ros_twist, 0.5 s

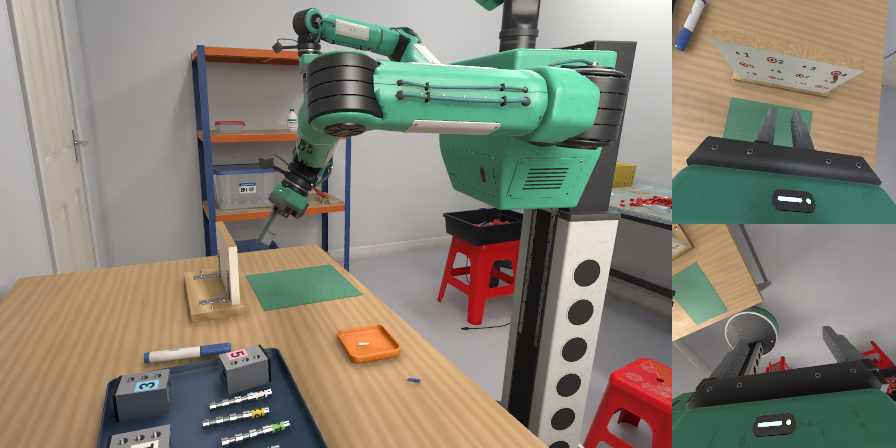R 443 -444 417, 0 0 -100, 0 -100 0, 110. L 586 -44 118, 53 13 -84, 22 -97 -1, 22. Base. Camera 588 904 406, -16 -95 -26, -99 16 1

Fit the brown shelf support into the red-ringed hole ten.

right_twist: {linear: {x: 0.000, y: -0.001, z: 0.000}, angular: {x: 0.00, y: 0.00, z: 0.00}}
right_gripper: {position: 0.110}
left_twist: {linear: {x: 0.087, y: -0.098, z: 0.003}, angular: {x: 0.02, y: -0.12, z: 0.00}}
left_gripper: {position: 0.022}
cmd_vel: {linear: {x: 0.000, y: 0.000}, angular: {z: 0.000}}
